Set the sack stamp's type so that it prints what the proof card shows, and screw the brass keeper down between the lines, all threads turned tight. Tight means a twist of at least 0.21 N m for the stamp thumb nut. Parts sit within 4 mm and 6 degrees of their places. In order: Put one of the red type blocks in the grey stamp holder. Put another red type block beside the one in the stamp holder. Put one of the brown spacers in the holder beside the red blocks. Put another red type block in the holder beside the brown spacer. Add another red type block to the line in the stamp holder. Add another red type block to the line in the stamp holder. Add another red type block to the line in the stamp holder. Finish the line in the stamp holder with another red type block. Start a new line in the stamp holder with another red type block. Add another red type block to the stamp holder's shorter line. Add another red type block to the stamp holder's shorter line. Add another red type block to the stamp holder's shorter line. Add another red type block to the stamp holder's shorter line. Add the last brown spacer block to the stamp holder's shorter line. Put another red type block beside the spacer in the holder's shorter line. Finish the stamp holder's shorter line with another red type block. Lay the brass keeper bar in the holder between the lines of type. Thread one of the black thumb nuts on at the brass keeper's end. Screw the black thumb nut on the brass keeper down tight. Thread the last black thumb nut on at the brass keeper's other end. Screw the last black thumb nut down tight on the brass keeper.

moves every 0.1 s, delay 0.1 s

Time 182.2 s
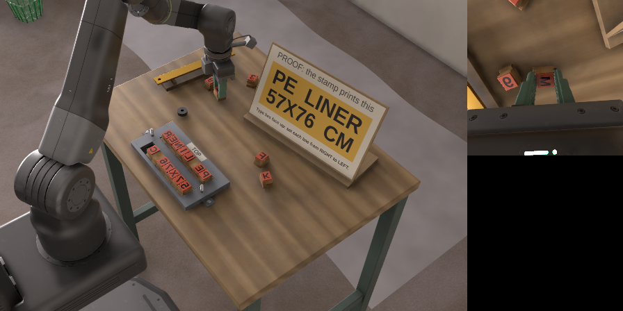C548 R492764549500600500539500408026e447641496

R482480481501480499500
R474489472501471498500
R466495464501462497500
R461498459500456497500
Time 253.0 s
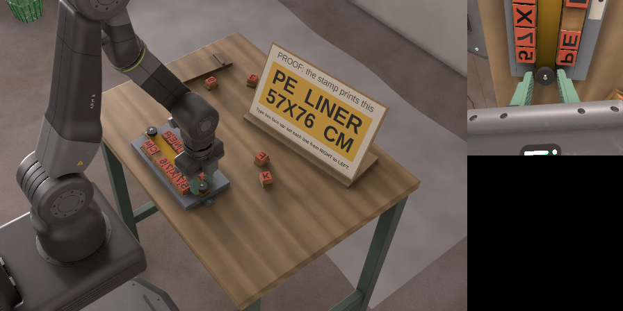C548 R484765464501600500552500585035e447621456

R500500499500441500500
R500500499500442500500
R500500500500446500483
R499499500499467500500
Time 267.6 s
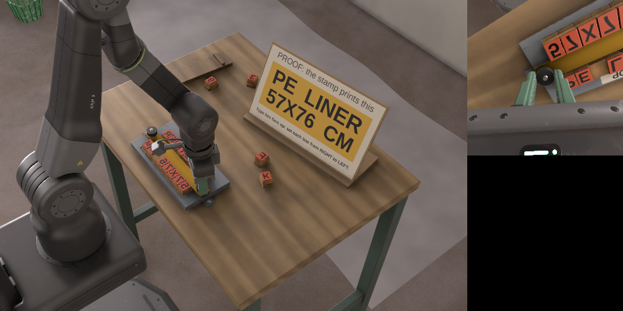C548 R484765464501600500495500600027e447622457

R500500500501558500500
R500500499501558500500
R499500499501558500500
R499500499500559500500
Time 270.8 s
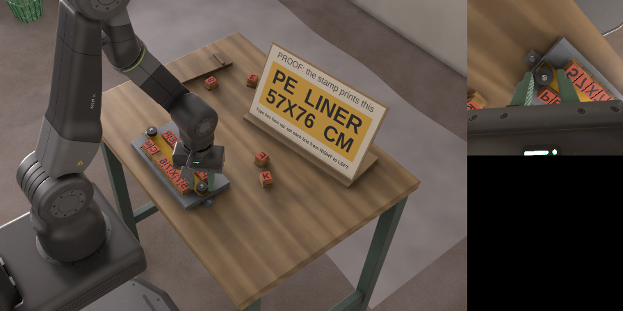C548 R484765464501600500400501502035e447622457

R500499500500445500500
R500499499499445500500
R500500499499446499500
R499500500500446500500
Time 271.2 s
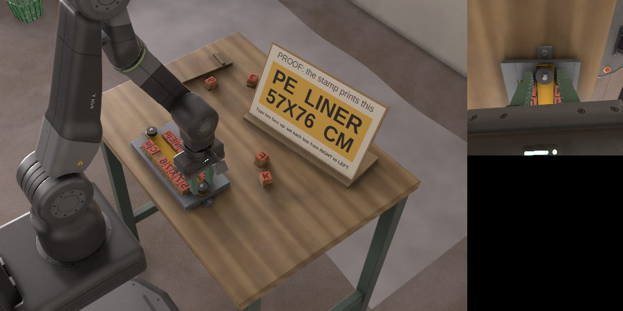C548 R484765464501600500440501420035e447622457

R499500500500445500500
R500499500500445500500
R499499500499446500500
R500500500499446499500
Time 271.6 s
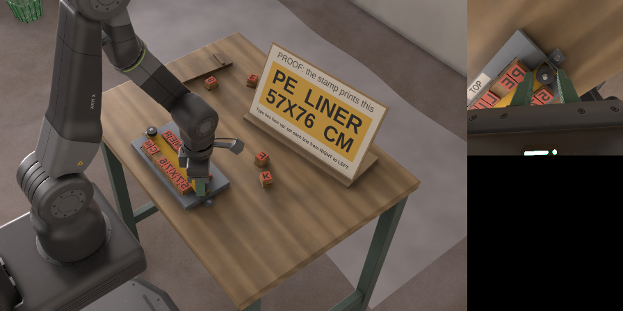C548 R484765464500600500519500402035e447622457

R500500499500445500500
R499500499500445500500
R499500500500446500500
R499499500499446499500
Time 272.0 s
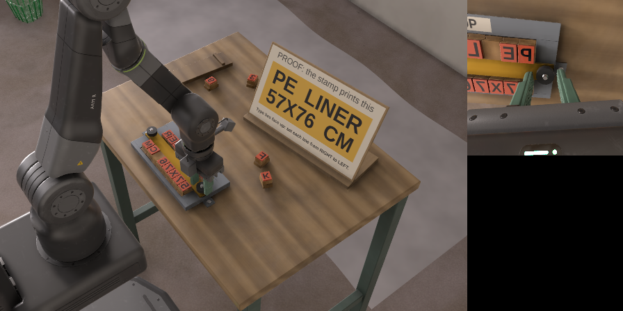C548 R484765464500600501586500449035e447622457

R500499500499446499500
R500500499500446500500
R500500499500449500483
R500499500500468500500
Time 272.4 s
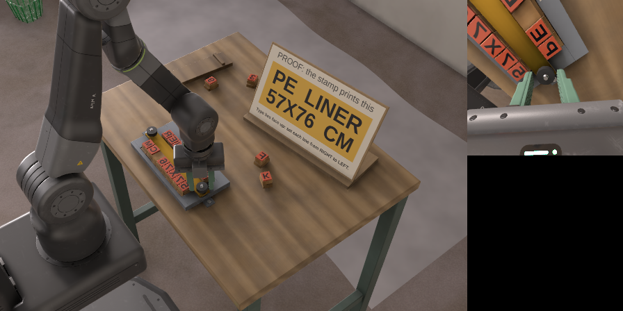C548 R484765464501600501596499527035e447622457

R499499500
hold
hold
hold
R499500499500521500500
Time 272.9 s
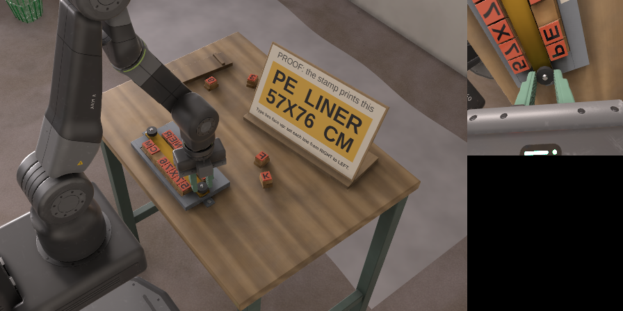C548 R484765464500600501593499536026e447622456

R499500499500543500490
R499500499500550500500
R498500499500550500500
R498500499500550500500
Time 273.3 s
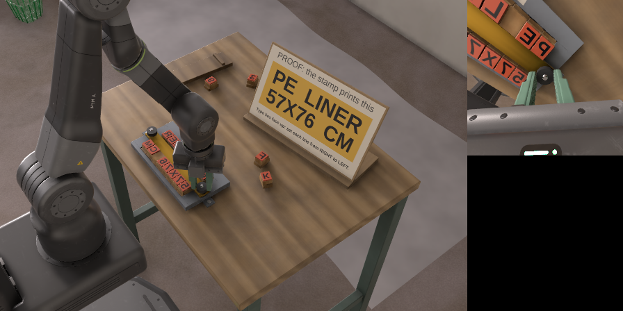C548 R484765464501600500595499468025e447622457

R498500499501551501500
R498500499501551501500
R498500500501550501500
R498500500501551501500
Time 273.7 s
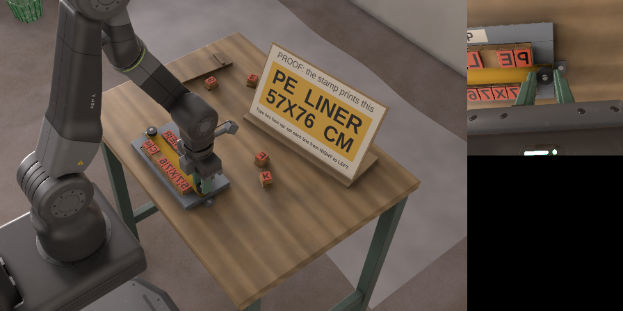C548 R484765464501600500547500412025e447622457

R498500500501551501500
R499500500501551501500
R499500500501548500500
R500500499500530500490
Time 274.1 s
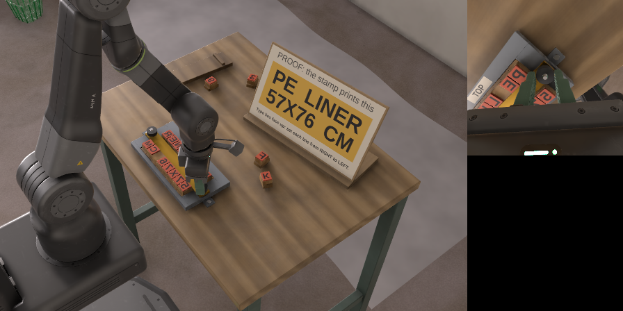C548 R484765464501600501475501403027e447622457

R500500499500511500500
hold
hold
hold
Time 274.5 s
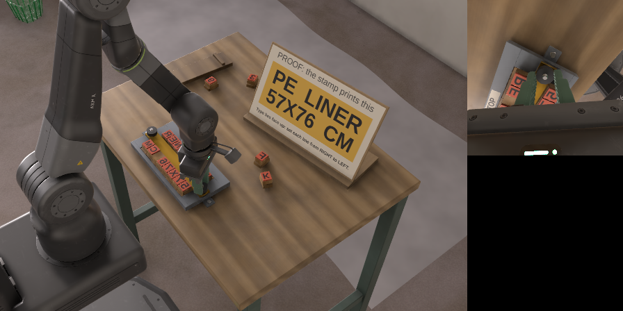C548 R484765464501600501465501406026e447622457

hold
R499500499500514500500
R499500499500529500500
R500500499500534500500
R500500499500535500500
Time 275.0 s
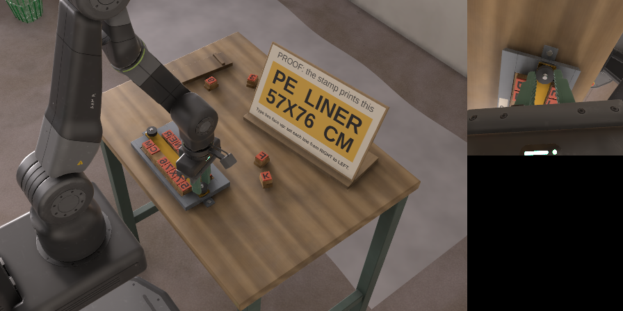C548 R484765464501600500442501419026e447622457

R499500499501536500500
R499500499501533500500
R499500499500520500500
R499500499500507500500
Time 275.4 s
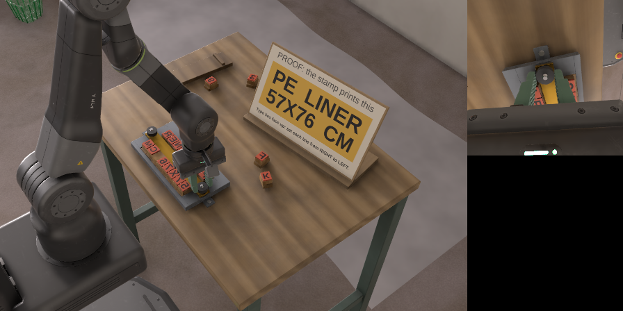C548 R484765464501600501410501457027e447622457

R499500499500502500500
hold
hold
R499500499500500500534
hold
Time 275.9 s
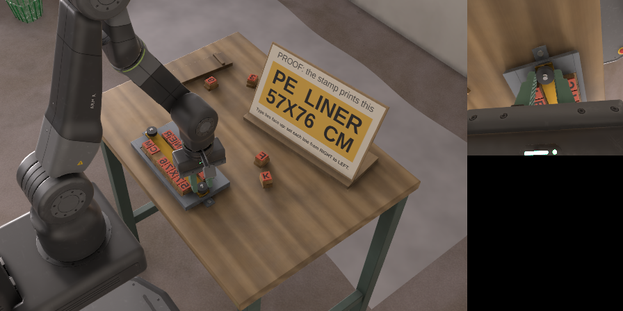C548 R484765464501600501409501459026e447622457

hold
hold
hold
hold
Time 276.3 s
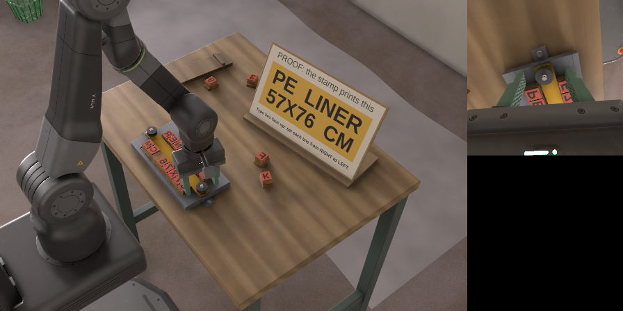C548 R484765464501600501409501459060e447622457

R500498500
R499488500
R499477503500501500500
R498465513500504500500
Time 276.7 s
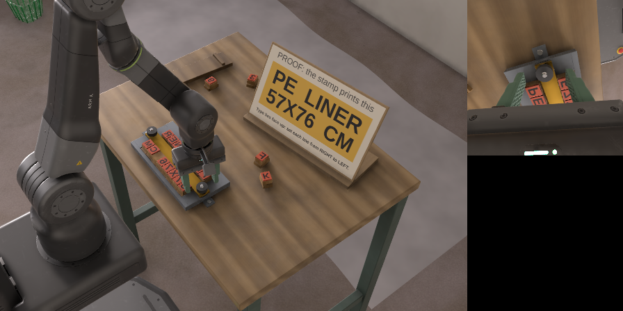C548 R484760465501600501409501459060e442619453

R497456524500508501500
R497452533500512501500
R497453539500515500500
R496455541500515500500
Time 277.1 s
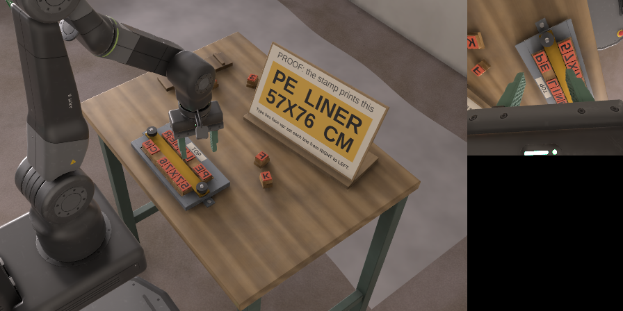C548 R482740479501600500403501475060e427615445

R496458539500514501500
R497465532500512501500
R498473525500509501500
R498482516500506500500
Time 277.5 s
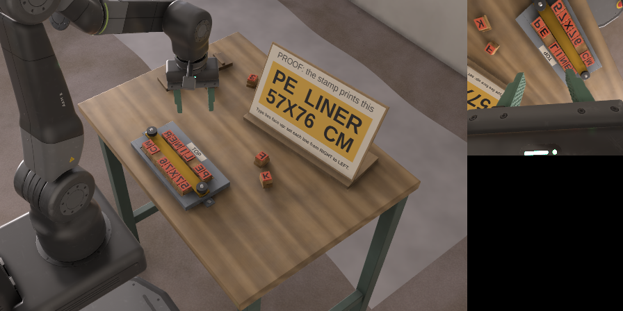C548 R481724493500600500400500494060e422614443

R499489509500503500500
R500495504
R500499501501501500500
hold
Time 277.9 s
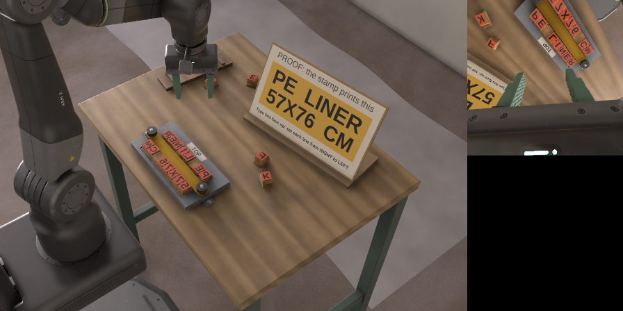C548 R480721496500600500400500497060e422614442

hold
hold
hold
hold
